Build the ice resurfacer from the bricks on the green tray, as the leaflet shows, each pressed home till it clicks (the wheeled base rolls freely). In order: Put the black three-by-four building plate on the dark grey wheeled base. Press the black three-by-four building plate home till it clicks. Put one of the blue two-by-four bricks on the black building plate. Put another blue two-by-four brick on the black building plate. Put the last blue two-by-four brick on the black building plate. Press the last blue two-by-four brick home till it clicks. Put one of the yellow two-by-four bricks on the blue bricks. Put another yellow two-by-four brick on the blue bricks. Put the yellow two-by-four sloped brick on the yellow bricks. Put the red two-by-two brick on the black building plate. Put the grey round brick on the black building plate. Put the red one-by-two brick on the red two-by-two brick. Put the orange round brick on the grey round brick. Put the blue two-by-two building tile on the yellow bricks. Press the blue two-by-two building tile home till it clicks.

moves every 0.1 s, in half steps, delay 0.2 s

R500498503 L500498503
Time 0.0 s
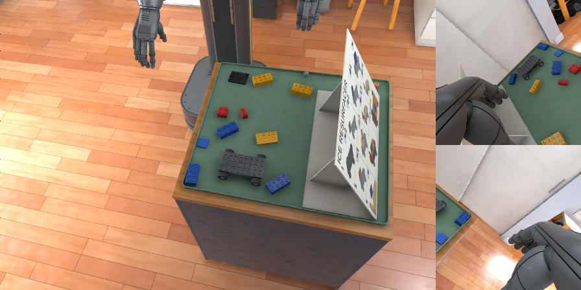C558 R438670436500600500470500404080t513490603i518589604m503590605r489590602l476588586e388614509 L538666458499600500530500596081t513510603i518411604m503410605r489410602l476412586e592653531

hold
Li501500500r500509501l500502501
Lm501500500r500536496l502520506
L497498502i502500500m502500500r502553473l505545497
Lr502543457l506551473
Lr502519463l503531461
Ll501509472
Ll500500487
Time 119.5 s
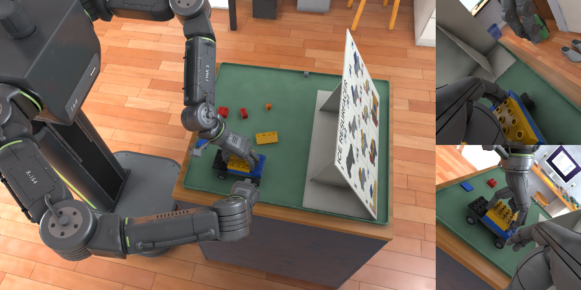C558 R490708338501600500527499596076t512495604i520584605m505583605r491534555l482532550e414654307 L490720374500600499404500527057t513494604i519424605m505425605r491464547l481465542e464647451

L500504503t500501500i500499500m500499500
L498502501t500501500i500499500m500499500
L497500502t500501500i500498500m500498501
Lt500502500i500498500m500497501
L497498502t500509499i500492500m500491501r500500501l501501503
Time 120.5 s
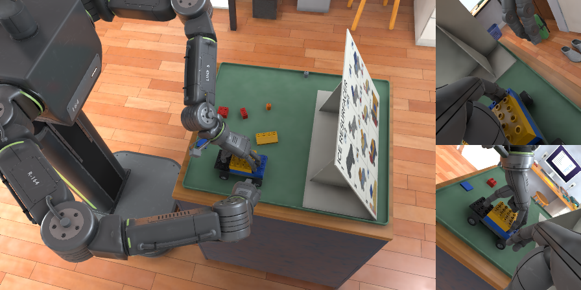C558 R490708338500600500527499596076t512495604i520584605m505583605r491534555l482532550e414653306 L490720374500600500404500527077t513503604i520416605m505411605r491465551l482467547e464646451

L495438527500524500500t500490500i500509500m500509500l501500503
R501496507498502501500 L492438545500536500500t500488500i500511500m500512500e504450573
R505492526498510501500 L490446564500546500500t500494500i500511500m500512500
R513486549500522500500 L488456576500550500500t500495500i500505500m500512500
R519480576500534500500 L487466584500550500500i500504500m500505500
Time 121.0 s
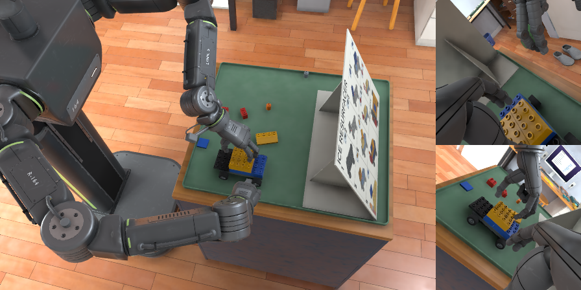C558 R491707339500600500529500596076t512495604i520584605m505583605r491534555l482532550e414653307 L489709379500600500410500544053t513492604i520429605m505424605r491466555l482467550e465638461

R526478594500542500500e521474517 L487474587500550500500m500505500
R530480606500546500500e527468525 L487480590500550503500t500496500m500501500
R531486610499548498500e535466531 L487486590500550503500t500490499i500505499m500504499r500500498l500500498
R530492612500550497500 L487490590500550503500t500499500i500501500m500501500r501500500l500501500
R531496613502550499500e544460552 L487492590500552500500t500503500i500499500m500501500l500500501
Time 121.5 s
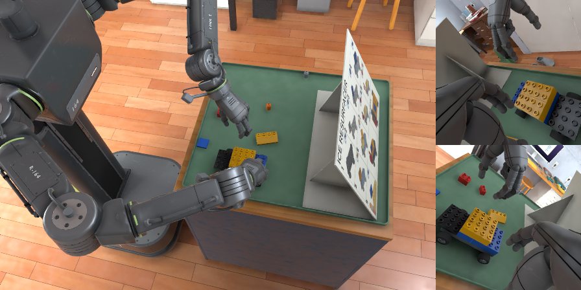C558 R496704356499600499553501585076t512495604i520584605m505583605r491534555l482532550e418648310 L487704396500600500431500572041t513486604i520434605m505431605r491466555l482467550e463633484

R531500613502550499500 L487496590500552500500r500500501l500500501e463486585
R531506613502550499500 L487496590500550500500
R531512610500550497500 L488498588500550500500
R530520609500550497500 L487500590500550500500
R530530606499550498500 L485502588500552500500
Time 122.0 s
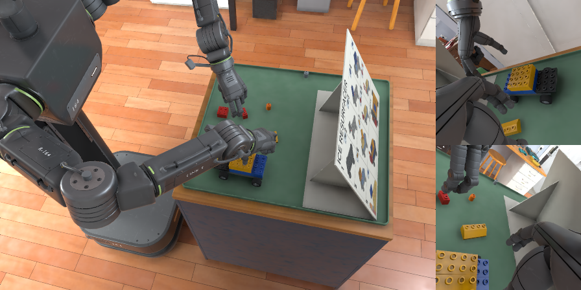C558 R503705378499600500579501561076t512495604i520584605m505583605r491534555l482532550e427639322 L485703414500600500460500591044t513489604i520433605m505432605r492466555l482467550e456631502

R528542603500550500500e549518604 L485506588500552500500
R526556594500550500500e541546597 L487508587500552500500
R523568581502550499500e535570590 L487510587500552500500
R517578560500548497500 L487512584500552500500
R511578540500544497500 L485514581500550500500
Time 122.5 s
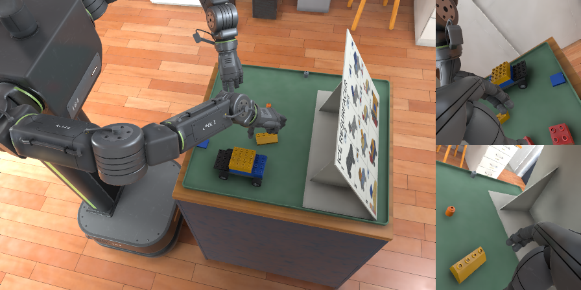C558 R510714398499600499595502531076t512495604i520584605m505583605r491534555l482532550e437642342 L483704432500600500493500600044t513489604i520433605m505432605r492466555l482467550e448639516

R505568522500532497500 L487516571500544500500
R499554508499520498500 L489514557500536500500
R498534501 L493510536500524500500
hold
hold
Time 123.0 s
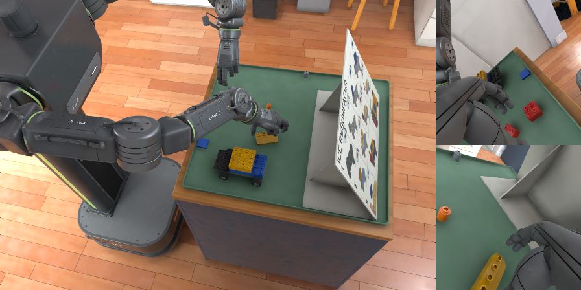C558 R511727404499600500599501511076t512495604i520584605m505583605r491534555l482532550e439652351 L482708446500600499521501598044t513489604i520433605m505432605r492466555l482467550e443644522

hold
hold
R496498498
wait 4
R498498497 L496498498
L496500495
hold
R498498497
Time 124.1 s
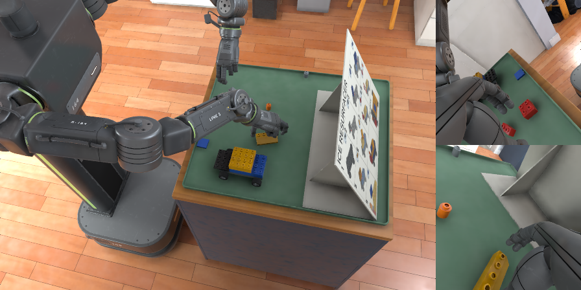C558 R512728403499600499599501511076t512495604i520584605m505583605r491534555l482532550e439653351 L481708447500600499523501597044t513489604i520433605m505432605r492466555l482467550e442644522

hold
hold
hold
R494510499502502499500
R493522498t501504500i500497500m500497500
R493530498502502499500t501506500i500495500m500495500
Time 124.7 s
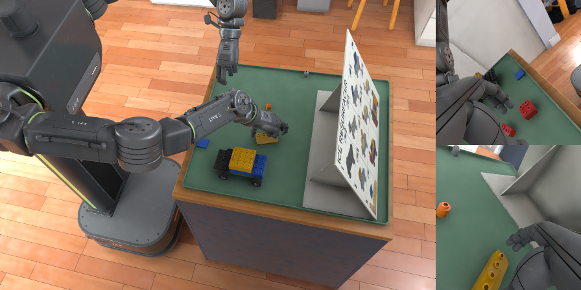C558 R512728403500600499599500511076t512495604i520584605m505583605r491534555l482532550e439653351 L481708446500600499523501597044t513489604i520433605m505432605r492466555l482467550e443644522

R496530498502502499500t500506500m500495500
R496522498t500506500i500496500m500495500
R496514498t500506500i500496500m500495500
Rt500506500i500496500m500495500
Rt500502500i500501500m500499500
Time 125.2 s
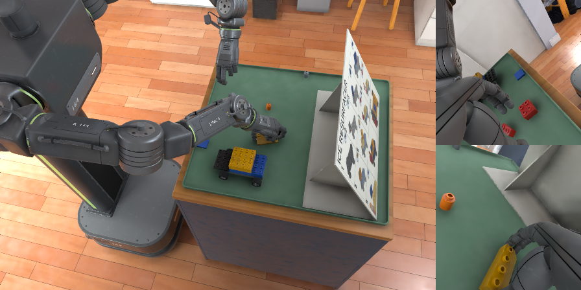C558 R511733403500600500600500509061t513503604i520577605m505577605r491534555l482532550e439656352 L481708446500600499523501597044t513489604i520433605m505432605r492466555l482467550e443644522

Rt500509500i500497500m500496500r500500499l501500499
Rt501516500i500493501m500493500r500500497l501500498
Rt501521499i499490500m500490499
R499498498t501520499l501500498
R499496498i499490500m500489499r500500498l501500498
R499492498r500500498
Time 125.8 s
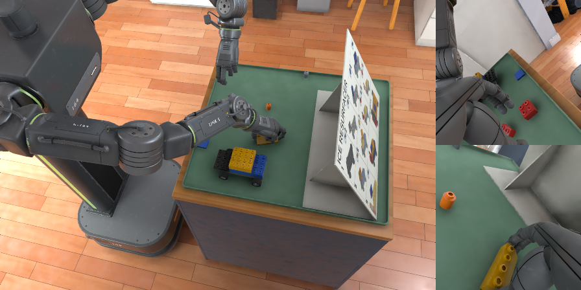C558 R511733403500600500600500509058t513505604i520576605m505576605r491534553l482532548e439657352 L481708446500600499523501597044t513489604i520433605m505432605r492466555l482467550e443644522

R499482498t501520498m500490499r500500498l500500498
R497474500
R496464498r500500498l500500498e503474498
R496460498
R496462498
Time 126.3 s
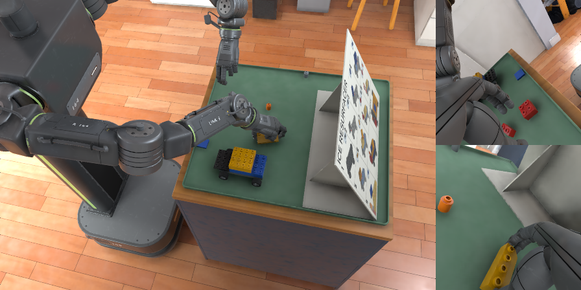C558 R511730403500600500600500509058t513505604i520576605m505576605r492533550l482533545e439654351 L481708446500600499523501597044t513489604i520433605m505432605r492466555l482467550e443644522

R497468500r500501498l500501499
R497480500
hold
hold
hold
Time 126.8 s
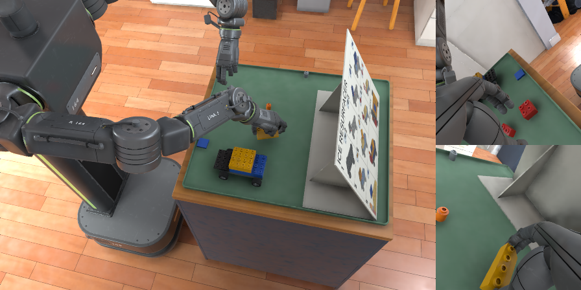C558 R511725403500600500600500509058t513505604i520576605m505576605r492534548l482534544e439650350 L481708446500600499523501597044t513489604i520433605m505432605r492466555l482467550e443644522

Rr500501499l500501499
hold
R498494497500498500500
R494482489500484500500
R491468482500468500500
R489458473500456500500r500501500l500501500
R488456469500450500500
R487456464500448500500
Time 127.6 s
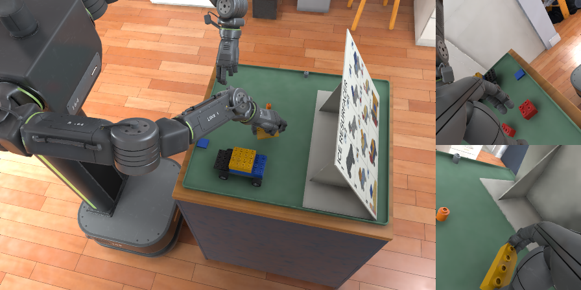C558 R510722402500600500598500519058t513505604i520576605m505576605r492535547l482535543e438648345 L481708446500600499523501597044t513489604i520433605m505432605r492466555l482467550e443644522

R486460463502448499500
R485462458502448499500
R484464457502448499500
R483468452500448500500
R483472452500448500500
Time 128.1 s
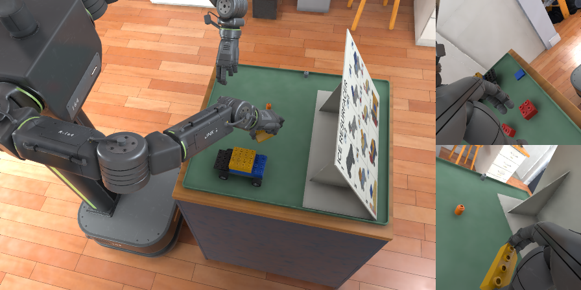C558 R508714394500600500585500552058t513505604i520576605m505576605r492536547l481535543e434646334 L481708446500600499523501597044t513489604i520433605m505432605r492466555l482467550e443644522

R482478451500446500500
R480480449500446500500
R479486448500446500500
R481490446502448499500e488524481
R481498446502446499500
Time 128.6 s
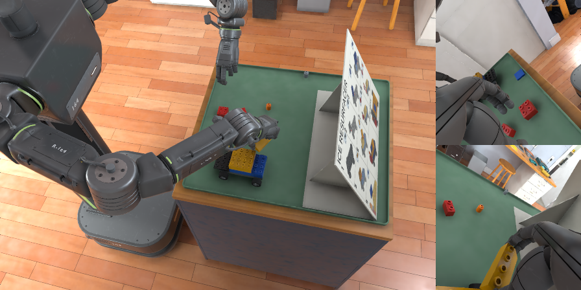C558 R505709385500600500562500579058t513505604i520576605m505576605r492536547l481535543e430651326 L481708446500600499523501597044t513489604i520433605m505432605r492466555l482467550e443644522

R482506448500448500500
R486516463500458500500
R490524475500470500500
R493522488
hold
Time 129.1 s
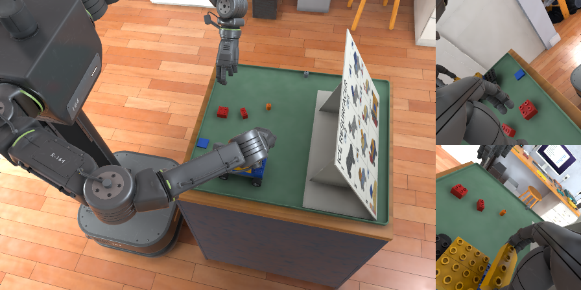C558 R502710375500600500532500595058t513505604i520576605m505576605r492536547l481535543e429656325 L481708446500600499523501597044t513489604i520433605m505432605r492466555l482467550e442644522

hold
hold
hold
R508512497499500498500
R515524496499498498500
R513532497
